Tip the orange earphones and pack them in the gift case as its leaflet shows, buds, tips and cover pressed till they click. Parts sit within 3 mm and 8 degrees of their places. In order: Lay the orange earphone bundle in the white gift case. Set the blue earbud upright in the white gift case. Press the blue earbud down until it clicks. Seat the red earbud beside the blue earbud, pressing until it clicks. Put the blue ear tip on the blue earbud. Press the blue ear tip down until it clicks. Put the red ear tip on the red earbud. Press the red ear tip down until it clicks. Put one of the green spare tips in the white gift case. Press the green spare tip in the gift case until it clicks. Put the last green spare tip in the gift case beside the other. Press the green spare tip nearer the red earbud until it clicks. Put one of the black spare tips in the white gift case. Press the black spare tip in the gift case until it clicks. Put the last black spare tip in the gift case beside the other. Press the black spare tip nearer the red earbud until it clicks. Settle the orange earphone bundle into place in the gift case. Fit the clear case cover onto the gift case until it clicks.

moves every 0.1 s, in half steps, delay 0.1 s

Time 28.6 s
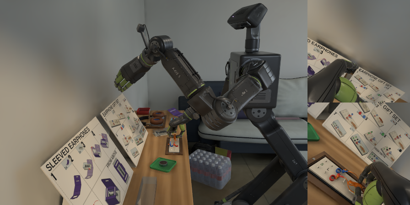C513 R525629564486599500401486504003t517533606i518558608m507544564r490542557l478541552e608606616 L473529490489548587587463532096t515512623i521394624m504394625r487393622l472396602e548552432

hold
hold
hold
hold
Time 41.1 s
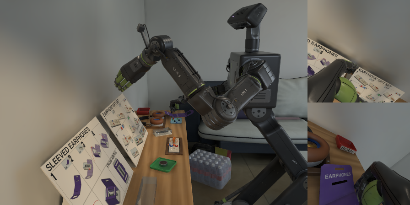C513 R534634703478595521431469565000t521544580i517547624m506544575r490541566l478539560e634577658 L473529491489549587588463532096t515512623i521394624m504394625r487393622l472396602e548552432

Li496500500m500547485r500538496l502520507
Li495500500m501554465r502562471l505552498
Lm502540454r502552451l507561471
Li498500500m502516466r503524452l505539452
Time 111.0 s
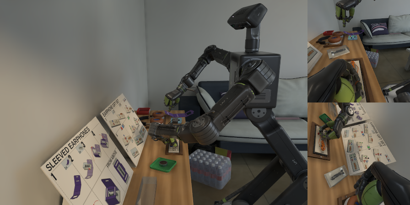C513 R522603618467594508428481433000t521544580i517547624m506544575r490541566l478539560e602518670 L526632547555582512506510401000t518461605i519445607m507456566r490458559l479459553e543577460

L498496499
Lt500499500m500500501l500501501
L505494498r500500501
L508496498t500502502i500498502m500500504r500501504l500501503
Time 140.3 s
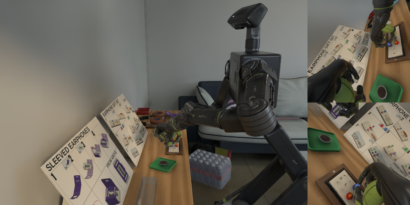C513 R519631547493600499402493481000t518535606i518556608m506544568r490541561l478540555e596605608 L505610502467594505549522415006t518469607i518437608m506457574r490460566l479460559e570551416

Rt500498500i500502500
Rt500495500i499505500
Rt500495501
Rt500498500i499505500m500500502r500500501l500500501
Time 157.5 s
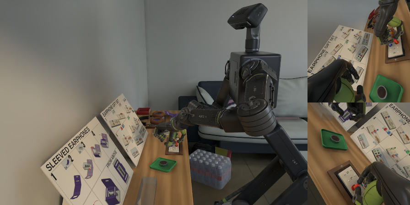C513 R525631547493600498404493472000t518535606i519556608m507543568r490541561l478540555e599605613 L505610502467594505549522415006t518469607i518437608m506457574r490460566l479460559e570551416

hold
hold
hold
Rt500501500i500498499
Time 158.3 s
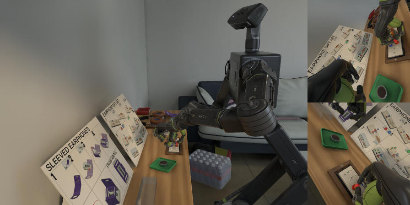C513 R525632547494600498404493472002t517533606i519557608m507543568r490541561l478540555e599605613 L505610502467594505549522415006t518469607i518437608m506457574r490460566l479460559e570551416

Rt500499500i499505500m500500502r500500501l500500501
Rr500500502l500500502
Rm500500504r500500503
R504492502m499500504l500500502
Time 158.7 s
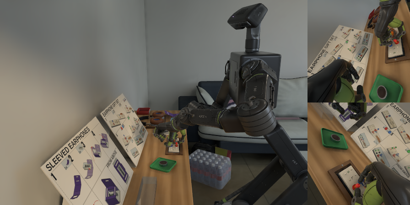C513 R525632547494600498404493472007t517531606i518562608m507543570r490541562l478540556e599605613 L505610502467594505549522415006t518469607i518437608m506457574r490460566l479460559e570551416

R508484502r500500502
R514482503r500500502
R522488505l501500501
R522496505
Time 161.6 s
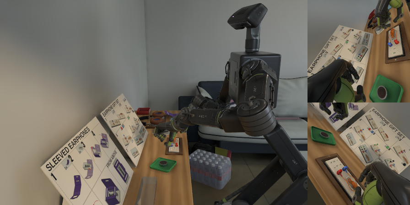C513 R531622569479598497405479477004t518533606i518562608m506543573r490540565l479539558e613600633 L505610502467594505548522415006t518469607i518437608m506457574r490460566l479460559e570551416

R513478601499506518500m500501501r500500501l500500501
R513484601502506513500
R512488603505508507500m500500501
R510494602507508504500e539430567
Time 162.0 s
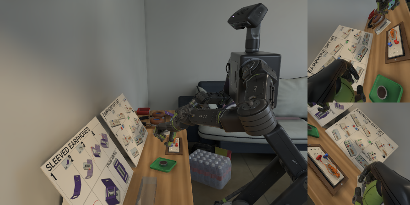C513 R533618591469595499407469481004t517533606i518561608m506544574r490540566l478539559e626588649 L505610502467594505549522415006t518469607i518437608m506457574r490460566l479460559e571551416

R509498601507508499500
R509498603508508498500
R509498603510508499500
R510500602509508500500
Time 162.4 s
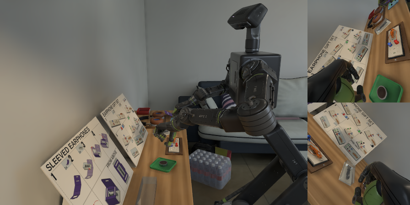C513 R535618614470595507406471485004t517533606i518561608m506543574r490540566l478539559e633571662 L505610502467594505548522415006t518469607i518437608m506457574r490460566l479460559e570551416

R510502599506508497500
R509506601504508493500
R506512601499508490500
R507520600493506484500
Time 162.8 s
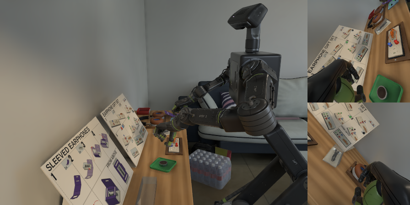C513 R537620636474596511404475490004t517533606i518561608m506543574r490540566l478539559e635553669 L505610502467594505548522415006t518469607i518437608m506457574r490460566l479460559e571551416

R507522600489506483500
R506524601487506482500
R505524594489506483500
R503522582493506487500
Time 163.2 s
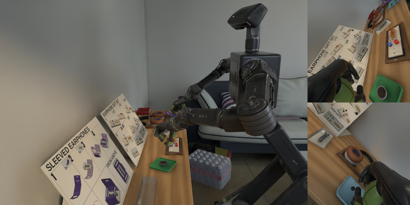C513 R539626657488599503401488495004t517533606i518561608m506543574r490540566l478539559e631539672 L505610502467594505549521415006t518469607i518437608m506457574r490460566l479460559e571551416

R505520566494506490500
R503512536495504493500
R501504510
hold
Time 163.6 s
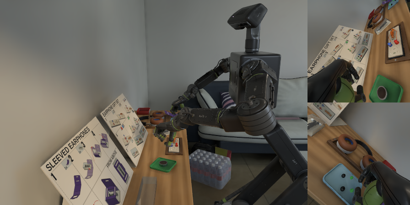C513 R540629666493600500400493498004t517533606i518561608m506543574r490540566l478539559e630540672 L505610502467594505549521415006t518469607i518437608m506457574r490460566l479460559e570551416

hold
hold
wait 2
R500498496
hold
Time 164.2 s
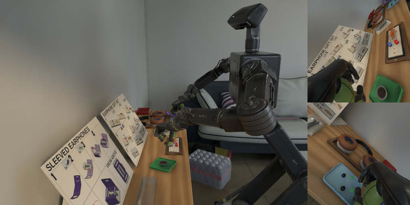C513 R540629665493600500400493498004t517533606i518561608m506543574r490540566l478539559e630541672 L505610502467594505549521415006t518469607i518437608m506457574r490460566l479460559e570551416

hold
hold
R502522501
R503544504
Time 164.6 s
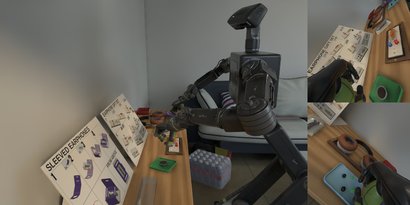C513 R539629665493600500400493498004t517533606i518561608m506543574r490540566l478539559e630543672 L505610502467594505549521415006t518469607i518437608m506457574r490460566l479460559e570551416

R503544504
R501528503
hold
R501502498
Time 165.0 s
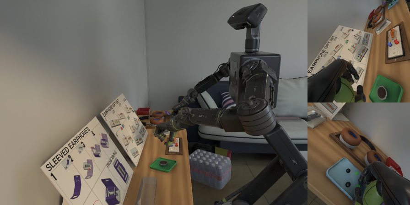C513 R540637666493600499400493498004t517533606i518561608m506543574r490540566l478539559e630549671 L505610502467594505548521415006t518469607i518437608m506457574r490460566l479460559e570551416

hold
hold
R502500501
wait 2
Rt500505500i500495500
hold
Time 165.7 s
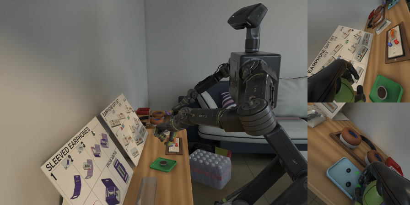C513 R540637666493600500400493498004t518533606i518561608m506543574r490540566l478539559e630549671 L505610502467594505549521415006t518469607i518437608m506457574r490460566l479460559e570551416

Ri501495500
Ri501495500
Rt500499499i500498499m500500499
Ri500498498m500500497r500500497l501500498
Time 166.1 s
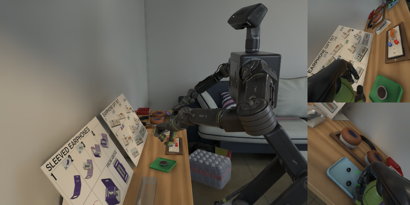C513 R540637666493600500400493498000t517536607i519556609m506543574r490540566l478539559e630549671 L505610502467594505549522415006t518469607i518437608m506457574r490460566l479460559e570551416

Rt500502498i500497498
Rm500500497r500500497l501500497
Rm500500497r500501498
R501498498t501502500r500501498l500501498
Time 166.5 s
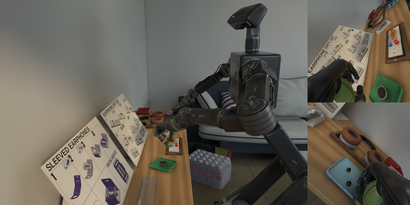C513 R540638666493600500400493498000t517535606i519556608m506543570r490540563l479539556e630549671 L505610502467594505549521415006t518469607i518437608m506457574r490460566l479460559e570551416

hold
R501496498
R501484498
R501472494502500501500
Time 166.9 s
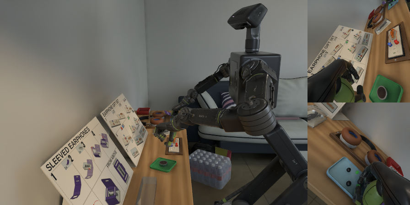C513 R540637666494600499400494498000t518535606i519556608m506543569r490541561l479540555e630548671 L505610502467594505549521415006t518469607i518437608m506457574r490460566l479460559e570551416

R496470466503498506500
R493472434506496510500
R491472417507496513500e526540487
R488468406507496516500e533564477
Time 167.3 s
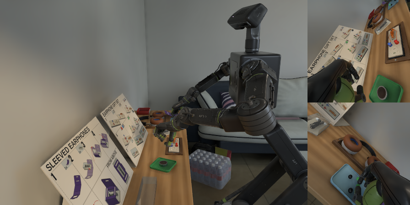C513 R538631657488599503401489496000t518535606i519556608m506543569r490541561l479540555e633550670 L505610502467594505549521415006t518469607i518437608m506457574r490460566l479460559e571551416

R487466399510496519500e532582467
R485464394512496520500e522590460
R485468394508498518500
R484474393504496514500
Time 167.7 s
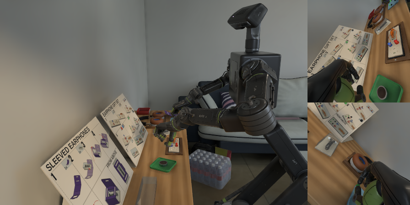C513 R535624635475596509403476492000t518535607i519555608m506543569r490541561l479540555e638568662 L505610502467594505549521415006t518469607i518437608m506457574r490460566l479460559e570551416

R484484393500494509500
R482490392494494506500
R482496392492494502500
R482500392490494501500
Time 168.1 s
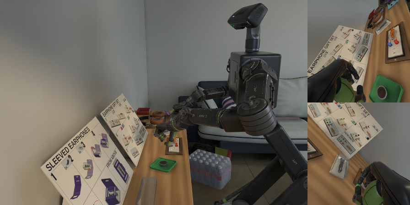C513 R531621612469595507405469489000t518535607i519555608m506543569r490541561l479540555e633586650 L505610502467594505549521415006t518469607i518437608m506457574r490460566l479460559e570551416

R482500392490494501500
R482500392490494501500
R482500392491494500500e455550432
R482502392490494497500
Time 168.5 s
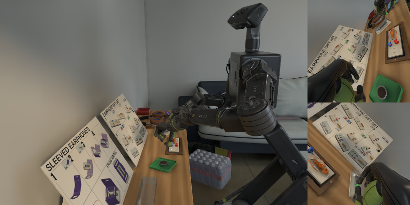C513 R526621587468595499406468487000t518535607i519555608m506543569r490541561l479540555e623599635 L505610502467594505549521415006t518469607i518437608m506457574r490460566l479460559e570551416

R481506394494494494500
R479510393498496487500
R480510391502496483500
R480512391504496480500t499503499r500500499e411510421
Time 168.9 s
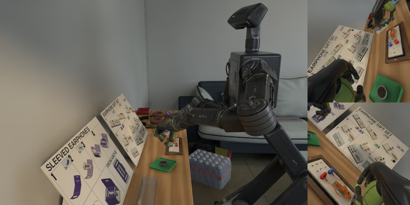C513 R522623564475597495404475485000t518535607i519555608m506543569r490541561l479540555e610607615 L505610502467594505549522415006t518469607i518437608m506457574r490460566l479460559e570551416

R480514391505496478500e405498427
R476514393504496480500e418492416
R481516405503496481500
R492524448
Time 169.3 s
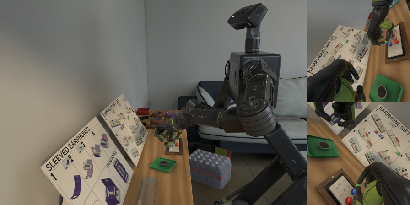C513 R518626540490600499402490481000t517536607i519556608m506543569r490541561l479540555e593606598 L505610502467594505549522415006t518469607i518437608m506457574r490460566l479460559e570551416

R501530487
hold
R503504504
hold
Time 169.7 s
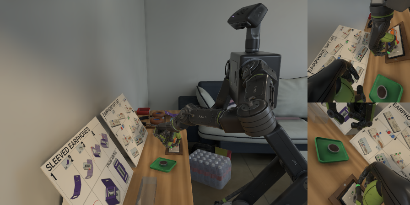C513 R517631536493600499402493480000t517536607i519556608m506543569r490541561l479540555e594606597 L505610502467594505548522415006t518469607i518437608m506457574r490460566l479460559e570551416

hold
hold
hold
hold
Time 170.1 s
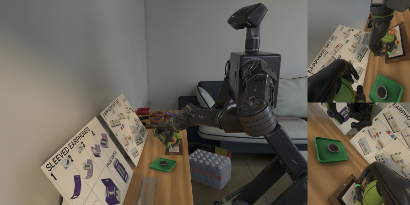C513 R517631536493600499402493480000t517536607i519556608m506543569r490541561l479540555e594606597 L505610502467594505549522415006t518469607i518437608m506457574r490460566l479460559e570551416

hold
R503498504
R502498505
hold
hold
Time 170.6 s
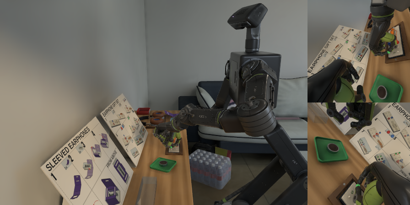C513 R517631536493600499402493480000t517536607i518556608m506543569r490541561l479540555e594606597 L505610502467594505549522415006t518469607i518437608m506457574r490460566l479460559e570551416

R504498502
R505500503
R505504503
R502508501
R502510501
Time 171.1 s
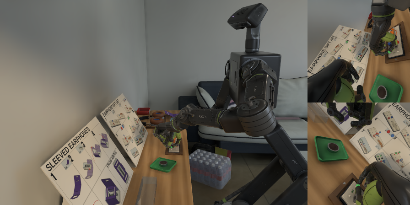C513 R518632537493600499402493480000t517536607i518556608m506543569r490541561l479540555e594606597 L505610502467594505549522415006t518469607i518437608m506457574r490460566l479460559e570551416

R502508501
hold
hold
hold
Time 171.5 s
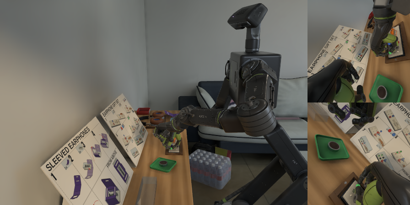C513 R518633536493600499402493480000t517536607i518556608m506543569r490541561l479540555e595606597 L505610502467594505549522415006t518469607i518437608m506457574r490460566l479460559e570551416

R502502501
R502504501
hold
Rt501502499
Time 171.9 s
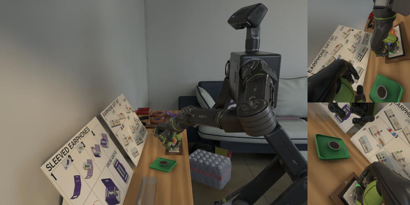C513 R518634536493600499402493480000t517536607i518556608m506543569r490541561l479540555e595606597 L505610502467594505549522415006t518469607i518437608m506457574r490460566l479460559e570551416

hold
hold
Rt500501499i500499499
Rt499500500i500500501
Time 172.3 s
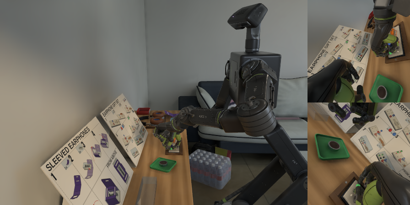C513 R517634536493600499402493480000t517535606i519556608m506543569r490541561l479540555e595606597 L505610502467594505549522415006t518469607i518437608m506457574r490460566l479460559e570551416

Rt500498500i500502500
Rt500495500i499504500
Rt500495501i499505499
Rt500498500i499505500m500500501r500500501l500500501
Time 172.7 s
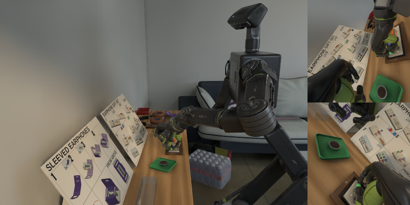C513 R518634536493600499402493480004t517532606i518559608m506543569r490541561l479540555e595606597 L505610502467594505549522415006t518469607i518437608m506457574r490460566l479460559e570551416

Rm500500502r500500502l500499502
Ri500501500m500499503r500499504l500499503
R504490502499500497500t501500500m500500502
R505478503501500494500m500500502l500500502
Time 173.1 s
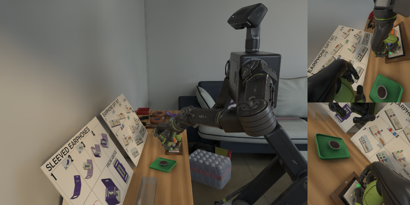C513 R518634536493600499402493480006t517531606i518563608m506543571r490540564l478539557e595606597 L505610502467594505549522415006t518469607i518437608m506457574r490460566l479460559e570551416

R511476504503500486500m500500502r500500502
R520486504505500475500m500500502l501500501
R520496504505500475500m500501502
R511498504503500486500
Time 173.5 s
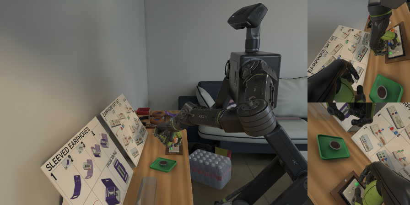C513 R521631537506600501402507480007t518531606i518563608m506543573r490540566l479539559e591605595 L505610502467594505549522415006t518469607i518437608m506457574r490460566l479460559e570551416

hold
hold
hold
R502506501
R502512501
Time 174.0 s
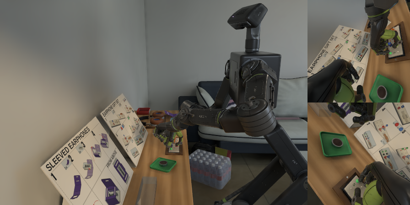C513 R522631537510599502402511480007t518531606i518563608m506544574r490540566l479539559e591605594 L505610502467594505549522415006t518469607i518437608m506457574r490460566l479460559e570551416

R504514502
R504514505
R504514505
R504516505
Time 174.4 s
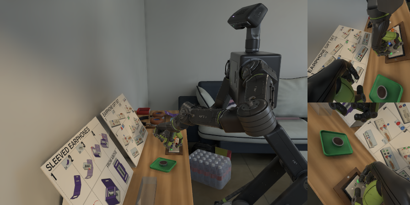C513 R522633537509600502402510480007t518531606i518562606m506544574r490540566l479539559e591605595 L505610502467594505549522415006t518469607i518437608m506457574r490460566l479460559e570551416

R504516505i499501502
R506514506i499502503
Ri499503504
Ri499503505
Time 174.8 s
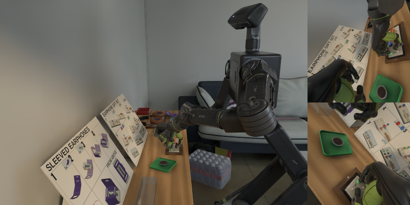C513 R521633537509600502402509480006t518531606i518561605m506544574r490540566l479539559e592605595 L505610502467594505549522415006t518469607i518437608m506457574r490460566l479460559e570551416

Ri499504505
Ri499504505
R506512506i499503504
R506498506t500503499i500500501m500500498r500500499l500500499
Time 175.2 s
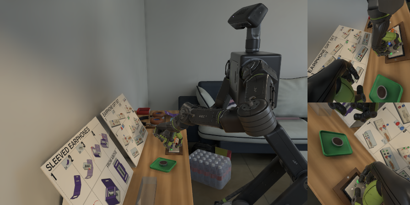C513 R521633537509600502402509480006t518531606i518561606m506544574r490540566l479539559e592605595 L505610502467594505548522415006t518469607i518437608m506457574r490460566l479460559e570551416

R506480510501500498500m500500497r500500497l500500498
R508466536500494509500m500500497l500500497
R511456568497486521500t500499501i500500501m500500502r500500501l500500501e516498587
R514462590496482528500m500500502e532494620
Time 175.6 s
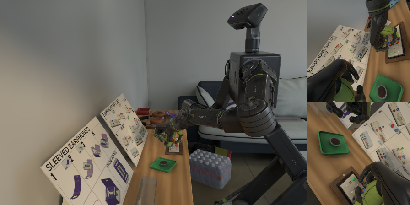C513 R522627545502600502403502476004t518534606i518561607m506544572r490540564l479539557e593605604 L505610502467594505549522415006t518469607i518437608m506457574r490460566l479460559e570551416

R515466597496480532500m500500502e551486624
R516470600496480532500l500500501
R514470599496480532500
R513476601498480529500
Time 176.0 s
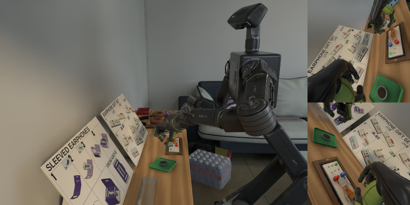C513 R524621566478598497410479462005t518532607i518561608m506543574r490540566l479539559e606600631 L505610502467594505548522415006t518469607i518437608m506457574r490460566l479460559e570551416

R514480603504478523500
R512486607509478512500
R508494610514480503500
R507498611516482500500
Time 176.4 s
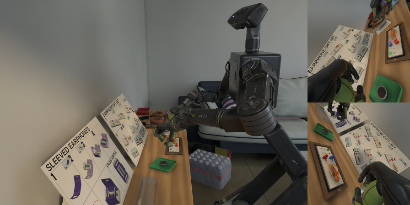C513 R526618589468595499420473447005t518532607i518561608m506543574r490540566l479539559e616583654 L505610502467594505549522415006t518469607i518437608m506457574r490460566l479460559e571551416

R510498610517480498500
R510498610519480499500
R508500610519482499500
R508504605515482494500
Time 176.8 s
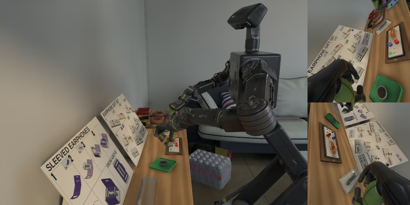C513 R528618613469595507429481432005t518532607i518561608m506543574r490540566l479539559e620559668 L505610502467594505549522415006t518469607i518437608m506457574r490460566l479460559e571551416

R506506601511482492500
R504508593505484491500
R505512583498486487500e504492502
R505514574495486484500e500518496
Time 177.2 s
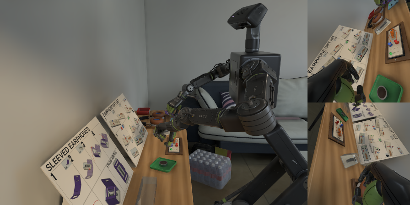C513 R529620634475597507436489424005t518532607i518561608m506543574r490540566l479539559e621549671 L505610502467594505549522415006t518469607i518437608m506457574r490460566l479460559e570551416

R507518579493482480500
R504522596492478477500
R504526600489478478500
R505530594491480479500
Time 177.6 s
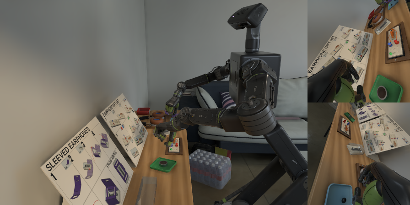C513 R530625653489599497447492416005t518532607i518561608m506543574r490540566l479539559e616557669 L505610502467594505548522415006t518469607i518437608m506457574r490460566l479460559e570551416

R506524565495486484500
R502510526
hold
R504498497
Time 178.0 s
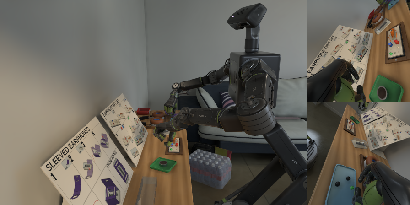C513 R531629661497600494452493413005t518532607i518561608m506543574r490540566l479539559e609561667 L505610502467594505549521415006t518469607i518437608m506457574r490460566l479460559e571551416

R503498499
hold
R500498500500500500500
R501498498
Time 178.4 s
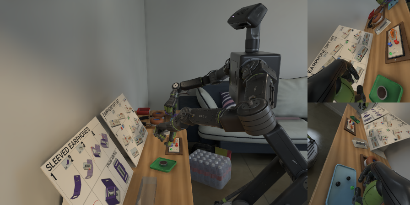C513 R531629661497600494452493413005t518532607i518561608m506543574r490540566l479539559e609561667 L505610502467594505549521415006t518469607i518437608m506457574r490460566l479460559e570551416

hold
R501498494
hold
hold
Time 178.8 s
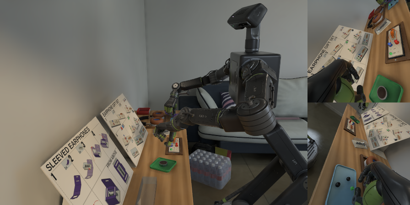C513 R531629660497600494452493413005t518532607i518561608m506543574r490540566l479539559e609561667 L505610502467594505549521415006t518469607i518437608m506457574r490460566l479460559e571551416

R501502498
R499522497
R498544495
R499542493
